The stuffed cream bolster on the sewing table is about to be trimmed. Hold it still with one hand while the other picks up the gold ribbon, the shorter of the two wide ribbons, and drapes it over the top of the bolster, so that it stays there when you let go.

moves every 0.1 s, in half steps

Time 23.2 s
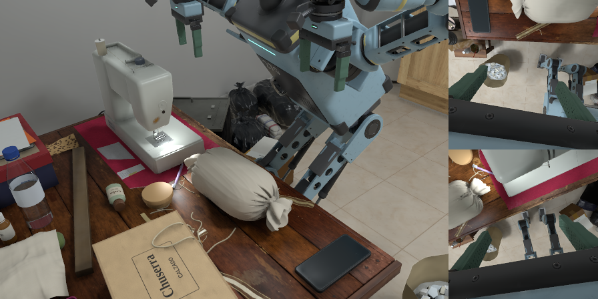C533 R476589514500600501457499590110e459553587 L549586446499600500457500590110e623554454

R500500500500500500460 L500500500500500500460
R503506491494494502460 L497512499500496500460
R510516474486482502460 L494530495500488500460
R518530452478472505460 L488554489500480500460
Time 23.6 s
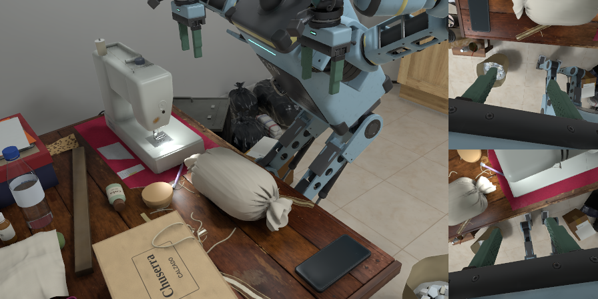C533 R477591510499600494450505586066e458554587 L548590445499600500452500588074e623554453

R527542433471464509471 L483576485500474500460
R535554418466458513500 L480594483500472500467
R539556412465458515500 L477604482500472500500
R540558408466458517500e502532466 L477608482500472500500
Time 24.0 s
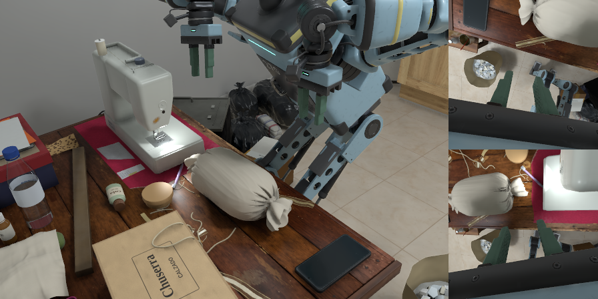C533 R485602493495595469426517565044e457562581 L544611441500600500435500576034e621557449

R538560408466460519500 L478608484500470500500
R533562406467460523500 L481610485501470502500
R527562405466462525500 L486610488501472502500
R517562409465464528500 L491608492500470500500
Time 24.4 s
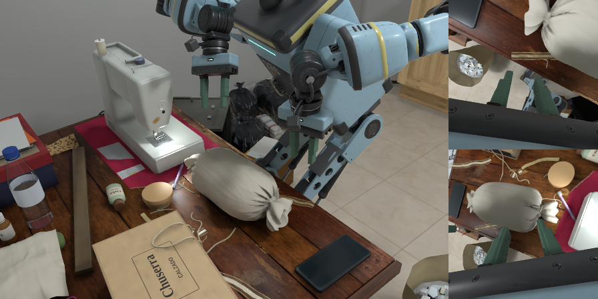C533 R491616473493584446408515536044e458570572 L540635438500600500420500560034e616561443

R509558417468466531500 L495600497500470500500
R501550430472470530500 L498582501500474500500
R498536448476476524500 L500560500500480500500
R495520470482486516500e497530490 L500536500498486501500
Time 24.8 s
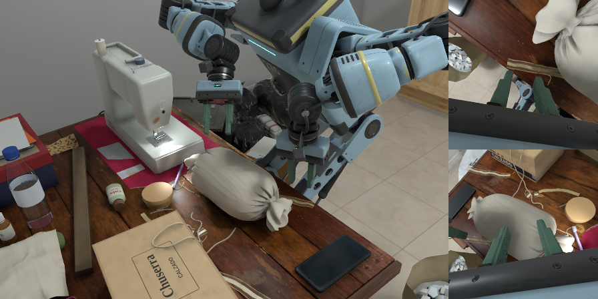C533 R492625459491570429401502515044e460577566 L540651438500600501410500545034e611565437

R496508489492494509500
hold
hold
R497502499 L500502500
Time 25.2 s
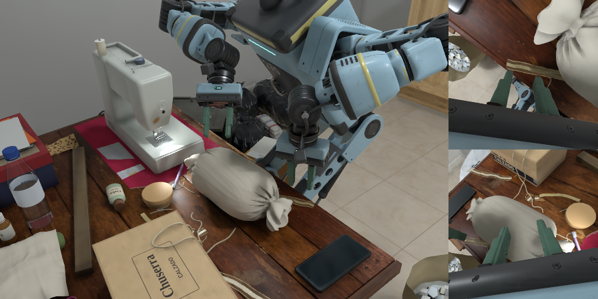C533 R492625459490568427401500513044e460580566 L540652438500600500410500543034e610566437

R499516496499502498500 L500508500
R501532496 L502516499
R501548491500504500500e498548488 L504526499e498504494
R501556489e500560485 L504532501e493512492
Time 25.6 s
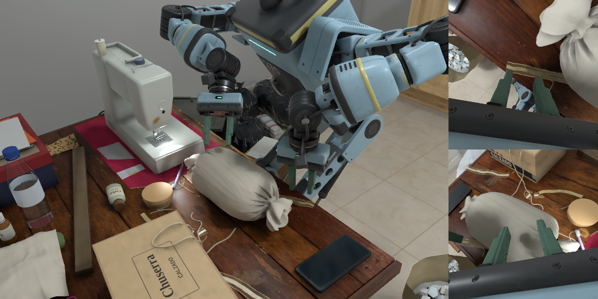C533 R492633457489568428401500515044e459585564 L541656438500600500410500543034e610567436

R501550491500502500500 L503534501502500499500
R498536494500502500486 L503532501
R499520498 L502526499
L500518500
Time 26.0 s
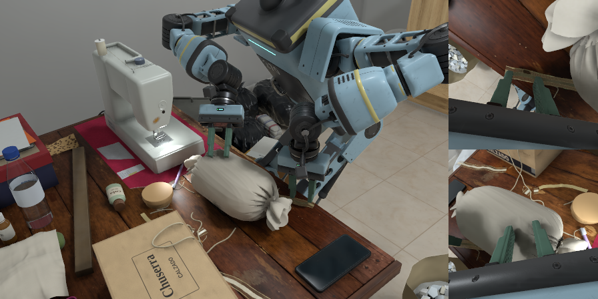C533 R492639456488568427401500516030e460591563 L541662438500600500410500543034e608570434

R500504500 L500508500
hold
L500500500
hold
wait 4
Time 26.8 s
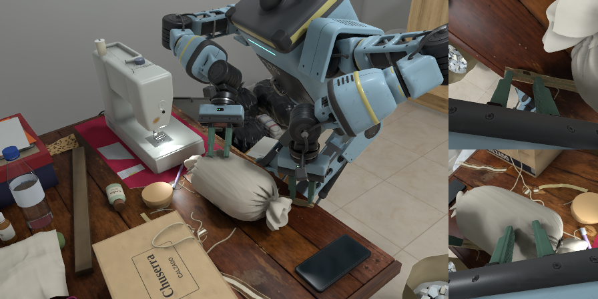C533 R492639456488568427401500516030e460591563 L541663438500600500410500543034e608571433

L500504500
L500508500
L500510500
L499512498
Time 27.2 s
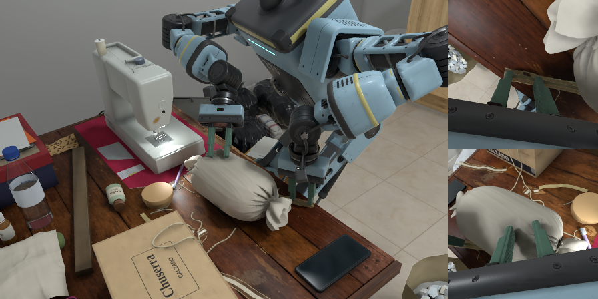C533 R492639456488568427401500516030e460591563 L541664438500600500410500543034e608572433

L499512498
L500512500
L500512500
L500512500
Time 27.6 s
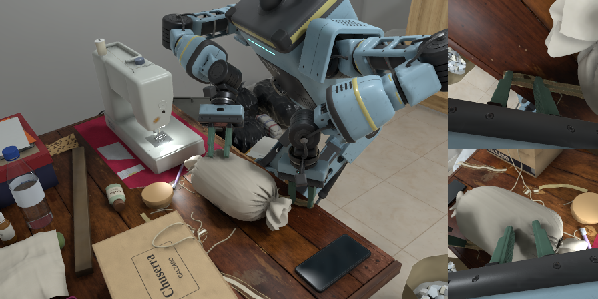C533 R492639456488568427401500516030e460591563 L541667438500600500410500543034e607573432

L500512500
R500500500500500500500 L500500500
R499502498
hold
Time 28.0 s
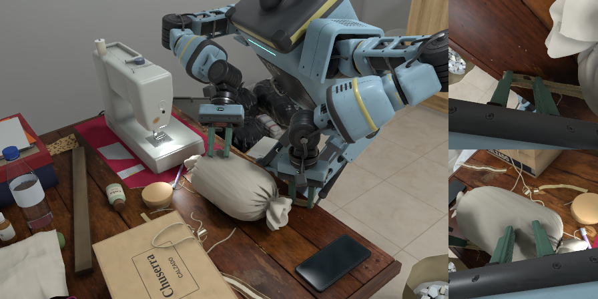C533 R492639456488568427401500516030e460591563 L541667438500600500410500543034e607573432

hold
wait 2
L499510498
L499516498
L500518500
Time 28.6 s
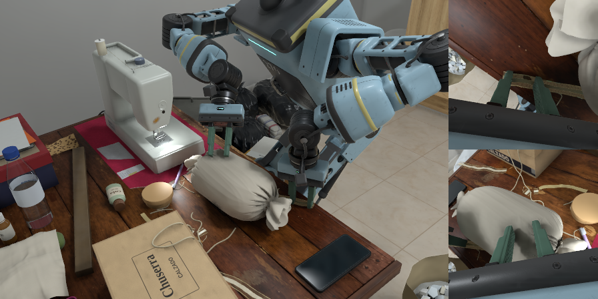C533 R492638456488567427401500516030e460591563 L541667438500600500410500543034e607574432

hold
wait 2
L500518500502500499490
L500518500502500499490
L500518500502500499490
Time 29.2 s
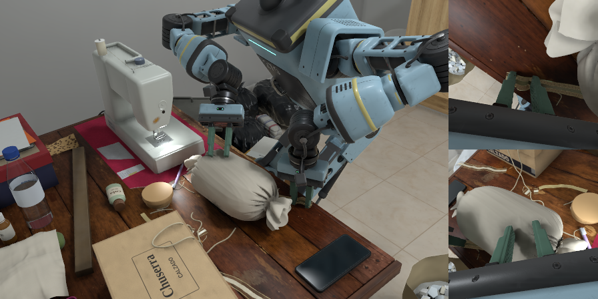C533 R492639456488567427401500516030e460591563 L541667438500600500410500543024e607574432

L502518499502500499490
L502518499502500499490
L502518499502500499493
L502518499502500499493
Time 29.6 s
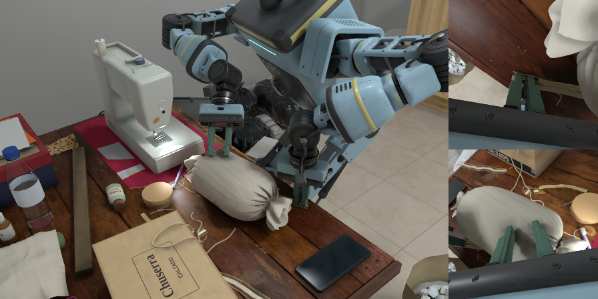C533 R492639456488567427401500516030e460591563 L541667438500600500410500543006e607574432

hold
L502518499502500499495
hold
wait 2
L501508502
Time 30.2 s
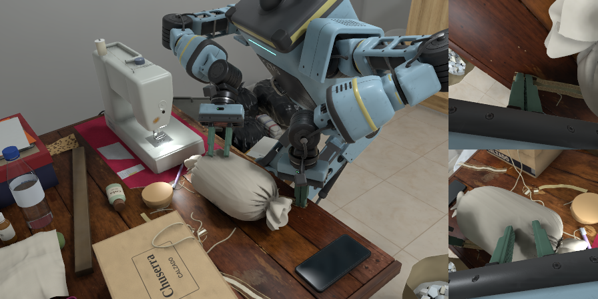C533 R492639456488567427401500516030e460591563 L541667438500600500410500543001e607574432

L501490502
L496468501500510500500
L494452502500532500500
L493442504500556500500
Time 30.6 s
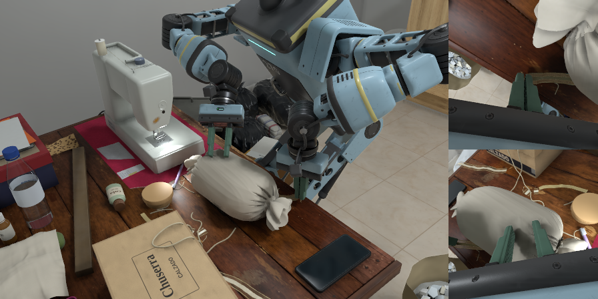C533 R492639456488567427401500516030e460591563 L540660438500600500418500557001e608570434

L489436506500574500500
L484430509501584502500
L479428513503588501500
L473430519500590500500
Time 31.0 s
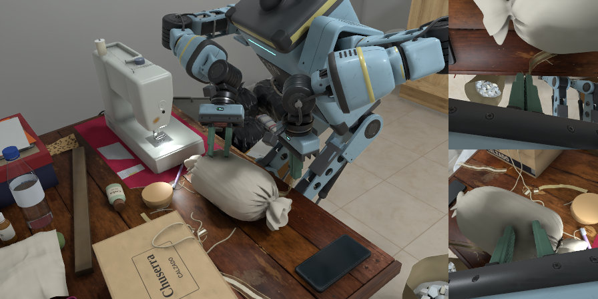C533 R492639456488567427401500516030e460591563 L536644441500600500466499594001e610567436

L466436524500590500500
L463444529500588500500e469524476
L460452532500584500500e457498482
L460460534500586500500e449476491
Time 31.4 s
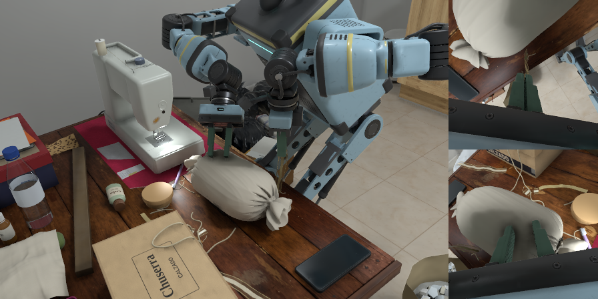C533 R492639456488568427401500516030e460591563 L528632447500600500530500596001e604570432

L462466531502588499500e453464498
L466474525503582501500
L474482519501568502500
L485488511501548502500
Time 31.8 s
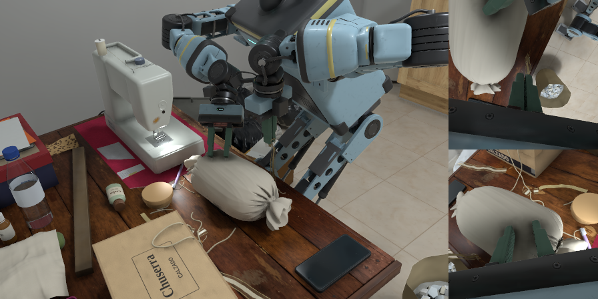C533 R492639456488568427401500516030e460591563 L522627453500600500575500566001e596564432

L494494506
hold
L500500500500500500500
hold
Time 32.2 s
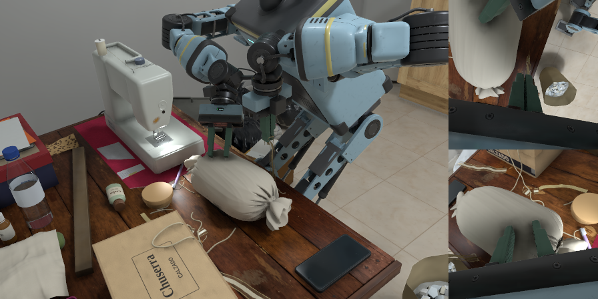C533 R492639456488568427401500516030e460591563 L521627453500600500579500562001e595563432

hold
L499502498
hold
hold
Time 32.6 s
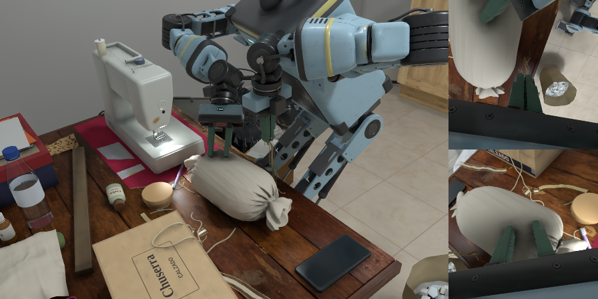C533 R492639456488568427401500516030e460591563 L521627453500600500579500562001e595563432

L500500500
hold
L497500499
L483502486
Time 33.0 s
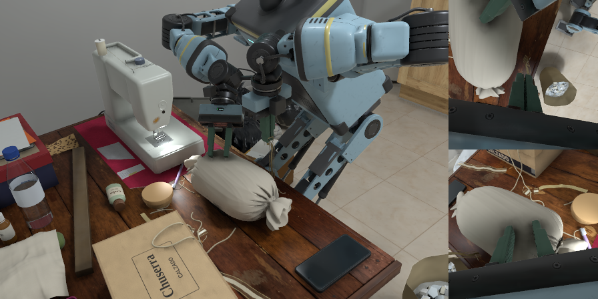C533 R492639456488568427401500516030e460591563 L521627453500600500579500562001e595563432

L466502473
L447504460
L436508451
L433516448500498500500
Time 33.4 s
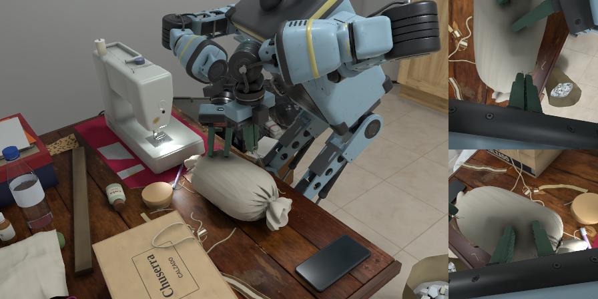C533 R492639456488568427401500516030e460591563 L509628444500600501579499562001e586559432

L433522448
L436532451499498503500
L441538454
L454536462
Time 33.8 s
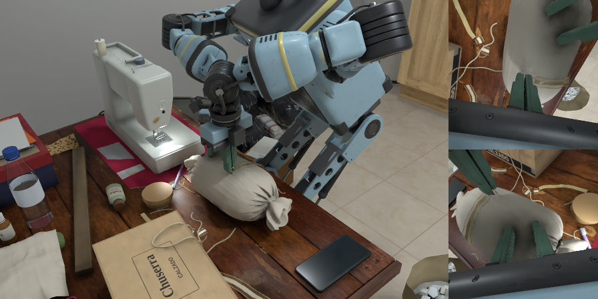C533 R492639456488568427401500516030e460591563 L496635433500600500578500563001e572558432

L466532473500498500500
L483520486
hold
L499500498
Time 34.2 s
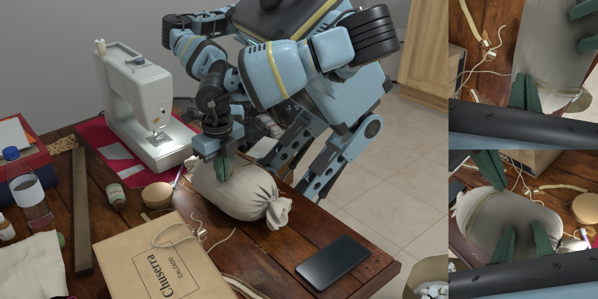C533 R492639456488568427401500516030e460591563 L493638431500600500577500564001e566559431

hold
L499500498500500500521
L494500495
R500502500500500500514 L489498493
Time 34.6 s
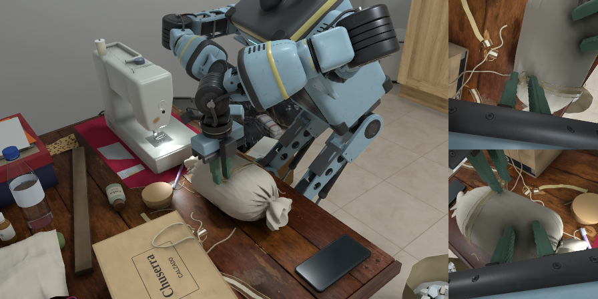C533 R492639456488567427401500516031e460591563 L492638430500600500577500564022e566560431

L492488494
R500500500 L499474496
R502484506 L505454496
R502464514 L513440496
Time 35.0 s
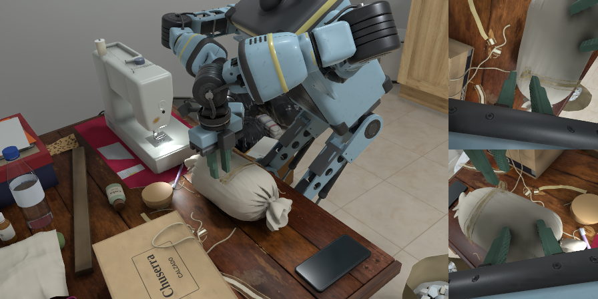C533 R492636457488567427401500516044e459590563 L492631429500600500577500564022e567558432

R503444530 L525430492
R509428549 L539426490
R512432570 L548434487
R515448579 L548450487
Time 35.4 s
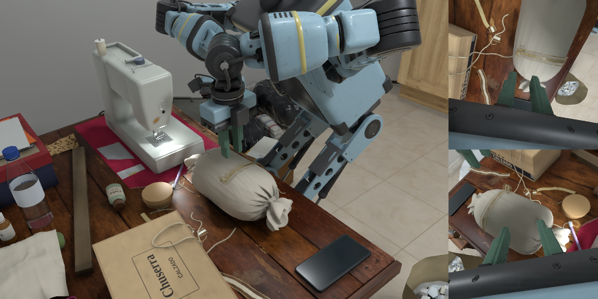C533 R494623469488567427401500516044e455582570 L501616427500600500577500564022e577556433

R512466570 L541466489
R508478552 L529476491
R505490528 L515486495
R501498510 L506496498
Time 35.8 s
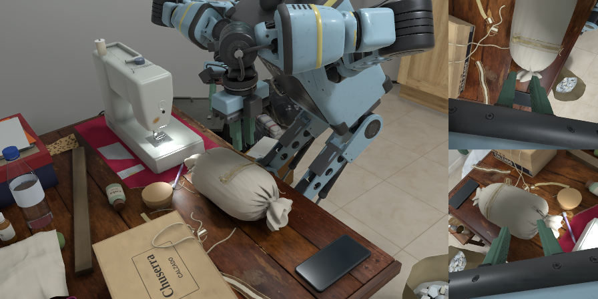C533 R495619478488567427401500516044e452577578 L506612426500600500577500564022e583557433

hold
hold
hold
hold
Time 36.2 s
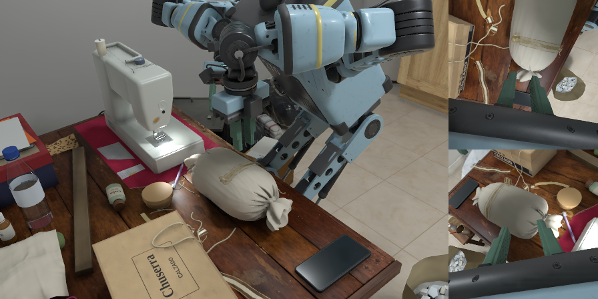C533 R495619478488568427401500516044e452577578 L506612426500600500577500564022e583557433

hold
hold
hold
hold
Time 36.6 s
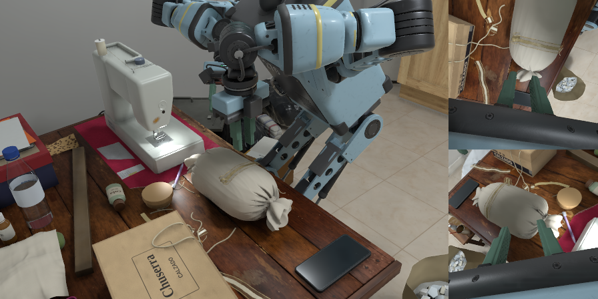C533 R495619478488568427401500516044e452577578 L506612426500600500577500564022e583557433

done
